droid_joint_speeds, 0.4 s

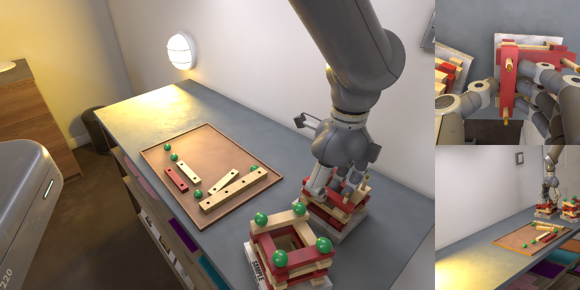R joints -19 49 -9 90 -1 47 -33, 655 133 112, 2 1 -100, 90 44 2, 24, tips 0 -25 176, 30 23 178, 0 23 178, -30 23 178. Torso joints 848. Base. Camera 366 -195 531, 12 79 -60, 98 -20 -6

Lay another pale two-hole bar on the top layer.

[-0.01, -0.08, -0.01, 0.01, -0.04, 0.08, -0.01, 0.84, 0.000, 0.000, 0.000, 0.000, 0.000, 0.000, 0.000, 0.000, 0.000, 0.000, 0.000, 0.000, 0.000, 0.000, 0.000, 0.000]
